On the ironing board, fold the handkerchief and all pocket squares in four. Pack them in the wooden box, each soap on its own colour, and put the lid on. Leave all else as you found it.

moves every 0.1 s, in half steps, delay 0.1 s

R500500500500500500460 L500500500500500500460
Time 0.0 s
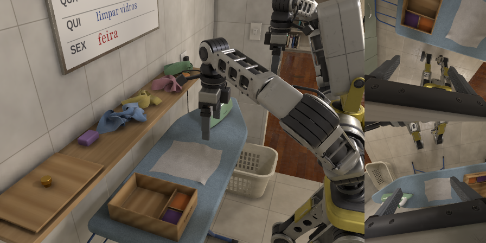C530 R583595493500600500467500406110e630563543 L524614430500600500533500594110e564576373

R494506503500500502460 L497504506500502502460
R485518510501498504460 L494512513501502504460
R469532518503498506466 L491522523503504506470e482516500
R457544523503498508500 L486532532505508509500e475520503
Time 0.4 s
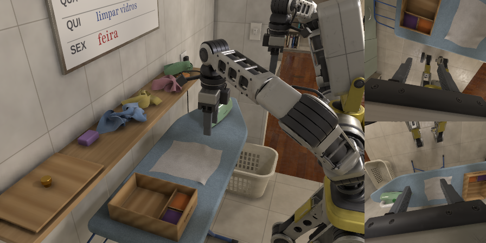C530 R580598494498600501468500405052e629564544 L523616432498600501534500594045e563576373

R448554527503496510500 L479540538505510511500
R443562531502496512500 L478544544505510511500
R441564533504496513500e485520520 L476546545507510511500
R442562531504494513500e484518516 L474548545506510513500
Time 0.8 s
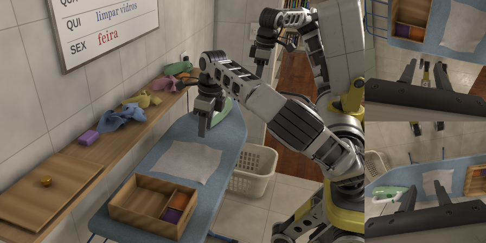C530 R569610501490599503470499405040e626568549 L519625441491599505541500591040e559579375

R442562529504494513500e482520518 L474548543506508513500
R440564530502496512500e478522517 L476548543507508511500
R440564528502496512500 L474548543505508511500
R440562526502496512500 L472550543505508511500
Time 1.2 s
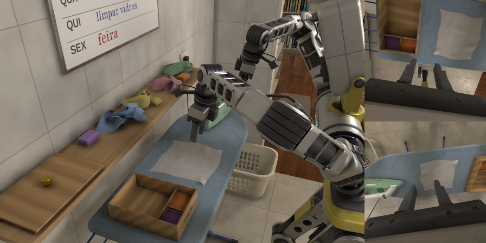C530 R556624508481598505474500404040e621572552 L513635451482598510547499588040e554582379

R442562527502494512500 L472550543507508511500
R442564525502494512500 L470550540507508511500
R440564524502496512500e471522504 L470550540507508511500e482514528
R441564522502496512500e470520500 L470550540507508511500
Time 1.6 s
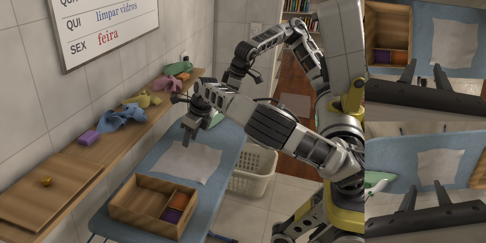C530 R543638513472596506478499402040e615578555 L507646460475596515552500585040e549586385

R441564522503496510500 L470550540505508509500
R441564522503496510500 L468552540505506509500
R439564520503494510500 L466552540507506509500
R439564518503494510500 L467552538507506509500
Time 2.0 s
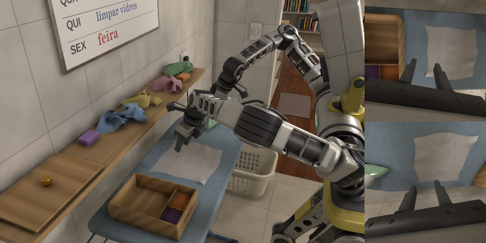C530 R530653518464593507481500402040e607584556 L501658469470593521557500582040e545590392

R441564518503496510500 L465554536505506509500
R441564518501496510500 L465556538505506509500
R441564518501494510500e465554503 L465556538505506509500
R441566518501494510500e466558502 L463556537507506509500
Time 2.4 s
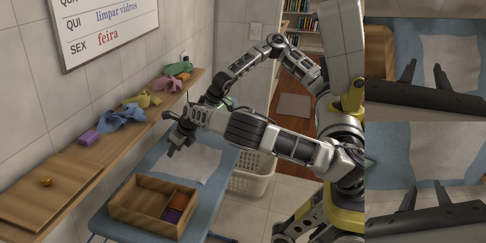C530 R517667523458590507485500401040e599592555 L493670478465590526560500580040e540597399

R441566516501496510500 L463556537507506507500
R441564516501496510500 L461556537505504507500
R444562515501494508500 L461554535505504507500
R448560515501494508500 L464552532505504507500e493542537
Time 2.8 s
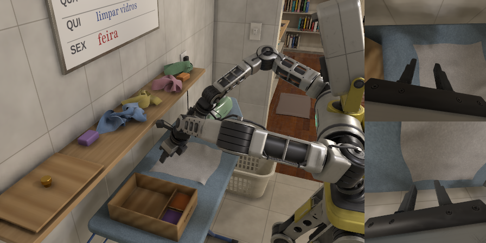C530 R504681527451587505489500401040e591604554 L485682486462587531563500577040e537607408

R456548510 L471544524505504505500
R467534506499498506500 L479532519
R481518504 L488518513502502502500
R494506503 L495506505
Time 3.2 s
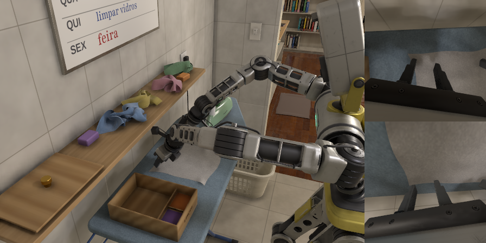C530 R495691529448585504492499400040e586614551 L479691491461585534565500576040e536616415

hold
hold
R498502500 L498500500
R494506501502500500500 L494506503500498500500
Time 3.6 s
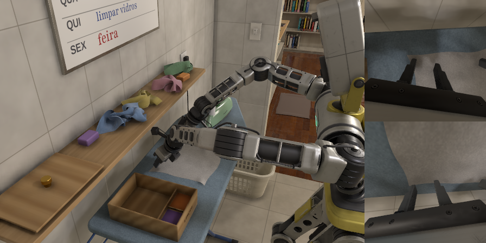C530 R495691529447585504492499400040e585615551 L479691491460585535566500575040e536617415

R490512503 L491514505
R487516506 L489516507
R489516507 L487514506
R494508503 L493510505
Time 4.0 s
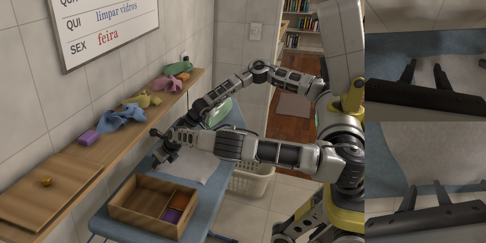C530 R493694530447585505492500400040e584617550 L477694492460585535565500576040e536620417

R498502500
hold
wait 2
R500502500 L500502500
R500506500 L500504500
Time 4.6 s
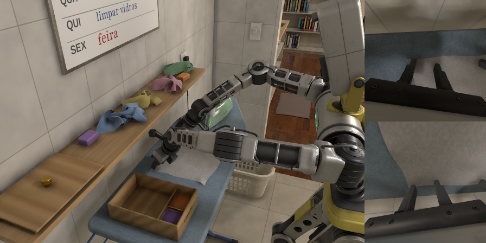C530 R492695530447585505492500400040e583619549 L476695493460585534565500576040e536621418

R500508500 L500508500
R500506500 L500508500
L500508500
R500508500 L500510500
hold
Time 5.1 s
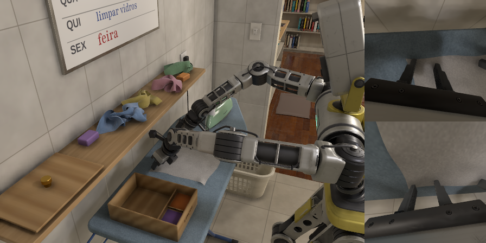C530 R492695530447584505492500400040e583619549 L476696493459585535565500576040e536622419

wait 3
L500508500
hold
hold
R500508500500500498497 L500508500500500500497
R501508496 L502508502
R501508496500500498497 L503508504498500500497
R499508492 L505510507
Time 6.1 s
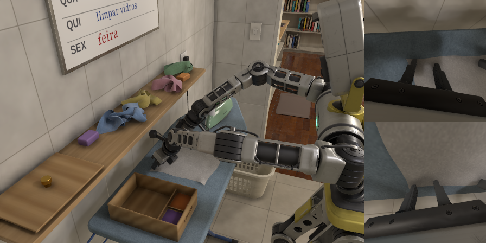C530 R492695530447585505492500400037e583619549 L476696493459584535565500576038e536622418

R499508492500500500497 L505508507498500498497
R499508490 L507508507500500498500
R499508492500500498497 L507508507500500498497
R499510490 L507510507
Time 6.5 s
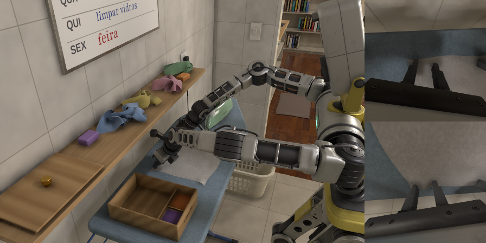C530 R492695529446584505491500400032e583619548 L477696494459584535565500576032e536621419

R501510492500498498497 L505510505498500500497
hold
R501508496500500498497 L504510503500500498497
R501510496
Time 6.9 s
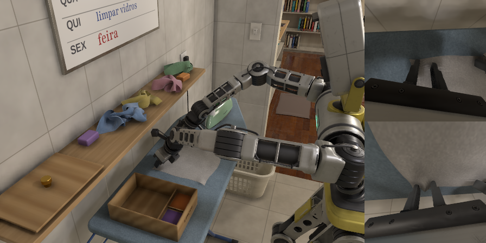C530 R492695528447584505492501400025e582619548 L478696495458584534565501576026e536621420

R500510498500500500497 L502510500498502498497
hold
R502510500498500498497 L502510502500500498497
hold
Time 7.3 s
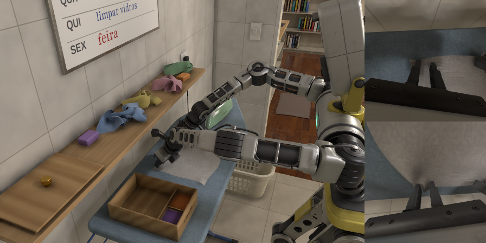C530 R492695527446584505492501400019e582619547 L478696495459584535565500576021e536621420

R502510502500500498497 L502510500498500498497
hold
R502510502500500498497 L502510500500500498497
hold
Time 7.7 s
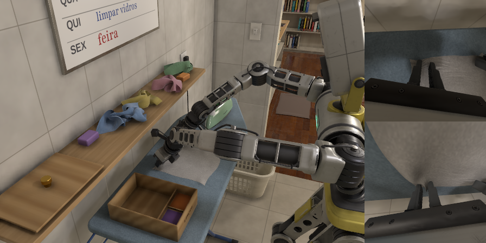C530 R492695527446584504492500400014e582619548 L478696495459584534565500576017e536621420

R500510502500500498497 L502510500498500498497
hold
R502510502500500498497 L502510502498500498497
hold
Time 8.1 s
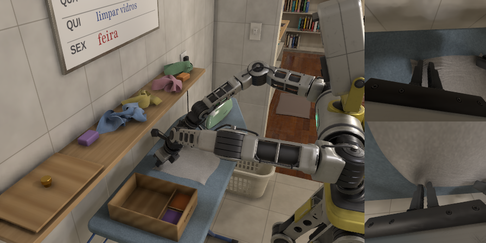C530 R492695527446584504492500400009e582619548 L478696495459584534565500576012e536621420

L502510502500500498497
hold
L502510500500502500497
hold
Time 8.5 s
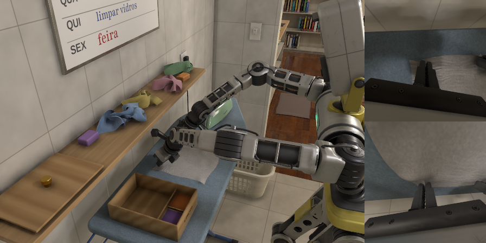C530 R492695527446584504492500400004e582619548 L478696495459584535564500576003e536621420

L502510500498500498500
hold
hold
L502496500498500498500
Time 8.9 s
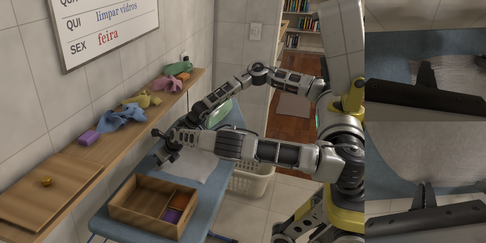C530 R492695527446584504492500400004e582619548 L478696495459584535565500576000e536621420

L504492499495502493500
L502492498
hold
hold
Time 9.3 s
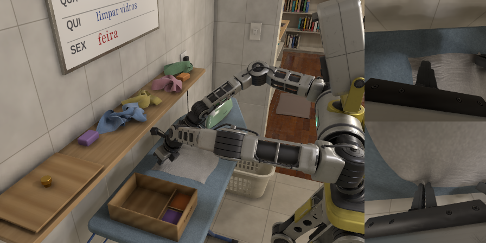C530 R492695527446584504492500400004e583619548 L479694495462586533565500576000e536621420

hold
L497502504500500500540
L497502506500500500540
L499502506500500500540
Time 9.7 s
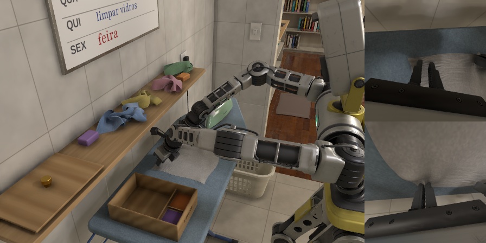C530 R492695527446584504492500400004e582619548 L479694495462586533565500576030e536621420

L497502504498498500516
hold
L500502502500500498500
hold
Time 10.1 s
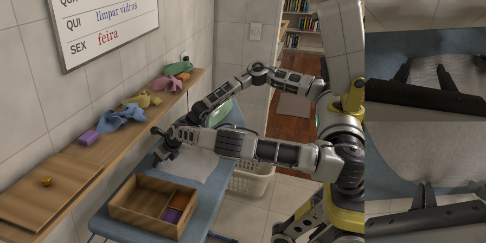C530 R492695527446584504492500400004e582619548 L478694496462587532565500576056e536622422

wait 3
L498502500
L498504500
hold
hold
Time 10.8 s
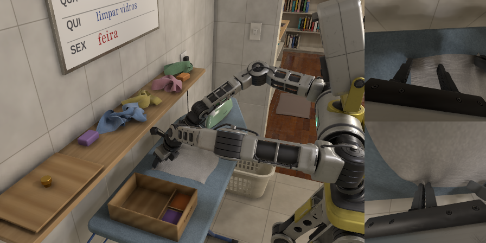C530 R492695527446584504492500400004e582619548 L478695496462587533565500576056e536622422

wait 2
L500506502
L500508502
L498508500
L498508500
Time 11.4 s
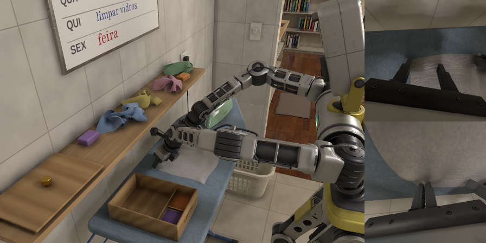C530 R492695527446584504492500400004e582619548 L478696496462587533565500576056e536623422

L498510500
hold
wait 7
L500512500500500500497
L500510502
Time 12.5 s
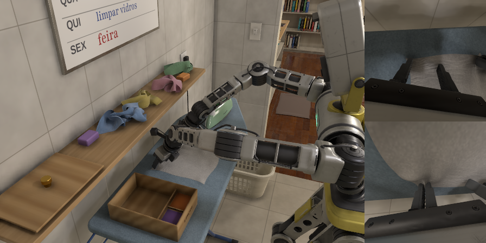C530 R492695527446584504492500400004e582619548 L478696496462586533565500576054e536623422

L502510502498500498497
hold
L504512503500500500497
L503512504
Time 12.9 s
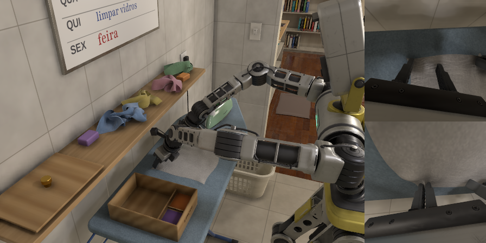C530 R492695527446584504492500400004e582619548 L478696496461586533565500576049e536623422

L503512504498502498497
hold
L504512503500500498497
L505512505
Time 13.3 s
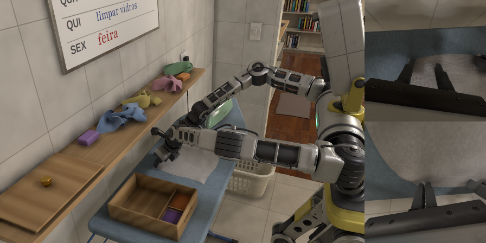C530 R492695527446584504492500400004e582619548 L479696497462586533565500576043e537623422

L505512505498500498497
hold
L505512505500500498497
hold
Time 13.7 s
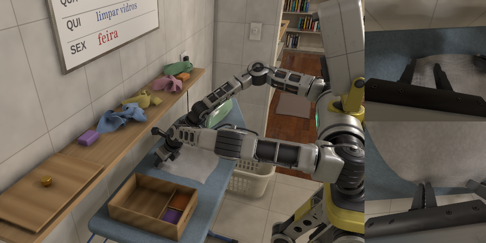C530 R492695527446584504492500400004e582619548 L479696497461586533565500576038e537623423

L505514505498502498497
hold
L505512505498500498497
L507512505
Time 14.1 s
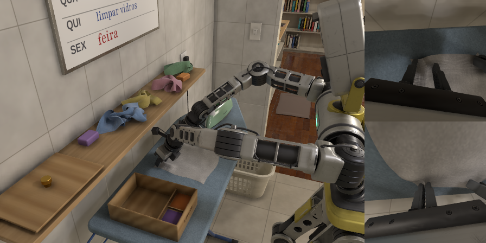C530 R492695527446584504492500400004e582619548 L479696498461586533565500576033e537623423

L505512505500500498497
L505514505
L505514505498502498497
L507514505498502498500
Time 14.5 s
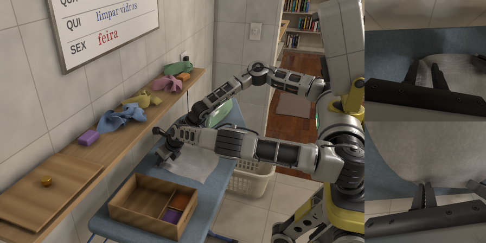C530 R492695527446584504492500400004e582619548 L480696498461586533565500576027e537622423

L507514505500500498497
hold
L505514505498500498497
L507514505
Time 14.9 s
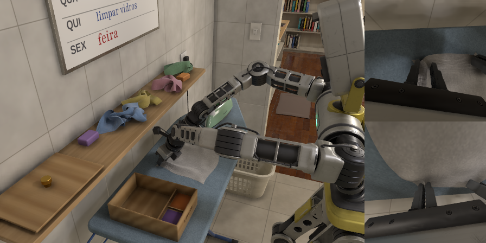C530 R492695527446584504492500400004e582619548 L480696499461586533565500576022e537622423

L505514505498502498497
L507514505
L505514505501500496497
hold
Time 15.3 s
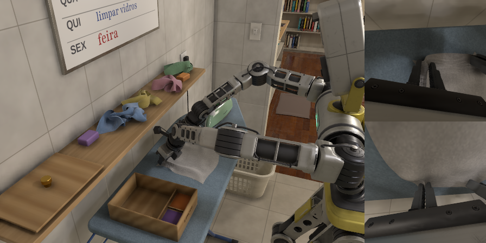C530 R492695527446584504492500400004e582619548 L481696499461586533565501576016e537622424

L504514503498500498497
hold
L504512501498502498497
hold
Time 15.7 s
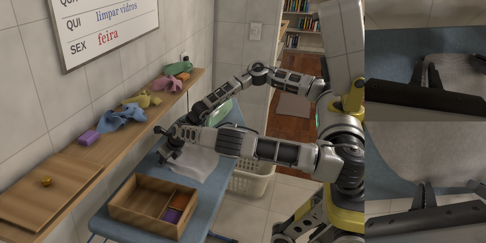C530 R492695527446584504492500400004e582619548 L481696499461586533565500576012e537622424

L502512500500500498497
hold
L502514500498500498497
hold
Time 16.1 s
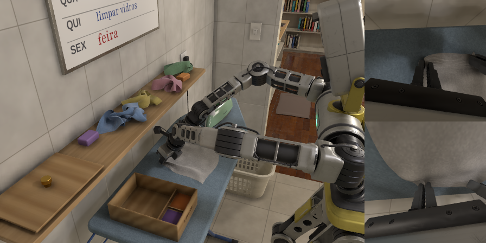C530 R492695527446584504492500400004e582619548 L481696500461586533565500576004e537622424

hold
hold
R504504501 L504506497
R508496499 L507500493500500500500
R515486496500502498500 L511488489
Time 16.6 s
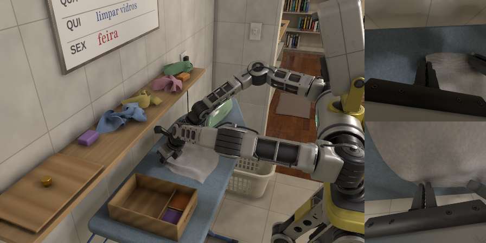C530 R492695527446584504492500400004e583619548 L482696500462586533565500576003e537622424

R517474494 L514474488502500502495
R521468495502502502500 L516466486501500504500
R523468493e516480518 L518468486501500504500
R525470493e519488523 L522470485502500502500
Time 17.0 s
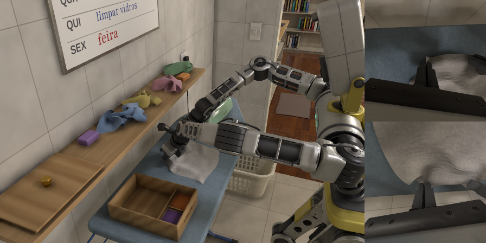C530 R496690525446584505492500400003e585614550 L485690498460585535565500576002e537616420

R525472493500500502500 L522472483502500502500e500472470
R527472491501500504500 L524472483501500504500e498482466
R529472492 L524472483501500504500
R529472492501502504500 L526472483501498504500
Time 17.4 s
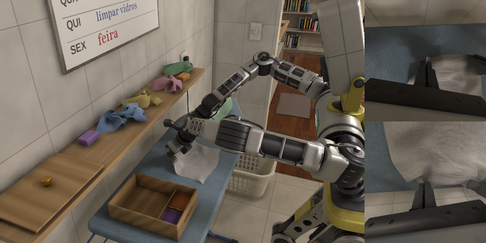C530 R502684522444583505492500400003e588610554 L491684495458583537566499575002e537610413

R531474492501502504500 L528474484501498504500
R533478492501500504500 L531476482501500504500
R534480490501500506500 L531480482503500504500
R534486490 L531488482503500504500
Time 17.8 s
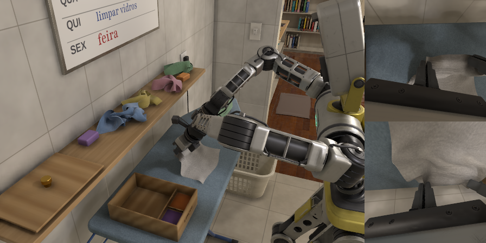C530 R508678519441581505492500400003e593606556 L497679492456581539566499575002e538604408

R534492490501502504500 L533494482501498504500
R536500489501502506500 L533500480501498504500
R538506489501500506500 L533504480501500504500
R538508489501500504500 L535508480503500504500
